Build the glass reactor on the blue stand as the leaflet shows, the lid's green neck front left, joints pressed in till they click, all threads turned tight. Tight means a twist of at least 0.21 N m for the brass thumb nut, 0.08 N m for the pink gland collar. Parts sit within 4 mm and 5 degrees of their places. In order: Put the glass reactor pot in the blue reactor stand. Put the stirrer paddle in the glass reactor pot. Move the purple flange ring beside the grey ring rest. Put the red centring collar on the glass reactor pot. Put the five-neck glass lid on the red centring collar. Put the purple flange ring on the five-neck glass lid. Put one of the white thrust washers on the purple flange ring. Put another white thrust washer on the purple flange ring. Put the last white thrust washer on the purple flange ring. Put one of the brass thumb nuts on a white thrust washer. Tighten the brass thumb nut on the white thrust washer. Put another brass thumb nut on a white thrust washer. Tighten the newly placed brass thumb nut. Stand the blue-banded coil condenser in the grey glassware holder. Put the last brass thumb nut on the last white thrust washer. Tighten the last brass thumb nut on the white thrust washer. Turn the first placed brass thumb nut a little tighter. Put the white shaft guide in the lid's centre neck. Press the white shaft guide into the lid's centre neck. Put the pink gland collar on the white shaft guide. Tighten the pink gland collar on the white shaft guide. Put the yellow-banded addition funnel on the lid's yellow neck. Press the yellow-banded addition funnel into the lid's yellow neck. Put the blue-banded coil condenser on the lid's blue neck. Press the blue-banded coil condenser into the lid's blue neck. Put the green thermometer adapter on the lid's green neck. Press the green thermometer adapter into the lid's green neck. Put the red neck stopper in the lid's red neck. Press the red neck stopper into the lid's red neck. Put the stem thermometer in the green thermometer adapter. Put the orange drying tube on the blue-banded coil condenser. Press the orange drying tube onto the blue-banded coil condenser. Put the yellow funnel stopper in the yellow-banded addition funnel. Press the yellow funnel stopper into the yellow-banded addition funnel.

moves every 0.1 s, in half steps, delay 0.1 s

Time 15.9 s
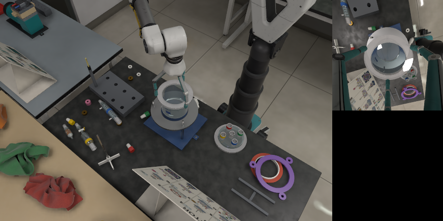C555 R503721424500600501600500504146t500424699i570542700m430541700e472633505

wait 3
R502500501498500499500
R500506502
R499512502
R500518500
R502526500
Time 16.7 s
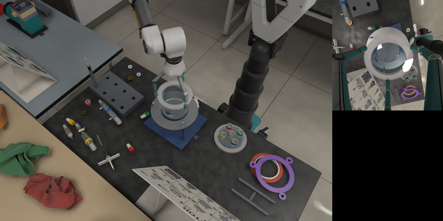C555 R503723425501600500600499504146t500424699i570541700m430541700e472634506

R504536499
R504552499
R504568501i445461497
R504578499
R504580501e503536495
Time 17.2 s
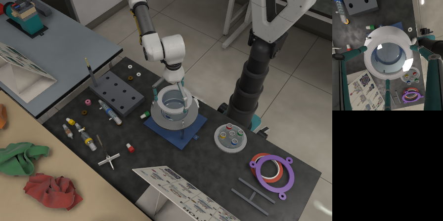C555 R503733424501600500600499504146t500424699i570541700m430541700e473640505

R502568501e503530495
R502554501e502524500
R502536500e502516500
R504528499
R504520499
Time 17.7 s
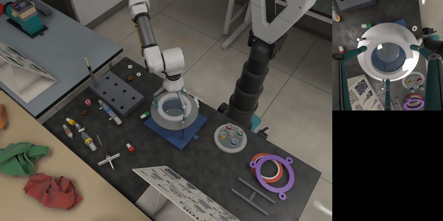C555 R503746425501600500600499504146t500424699i571541700m431541700e473645503

R504514501t500546500i444462497m555463497
hold
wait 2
R502502500t500523502i472481503m528481503
Rt500501500i500500501m500500501
Rt500499500i501500500m499500500
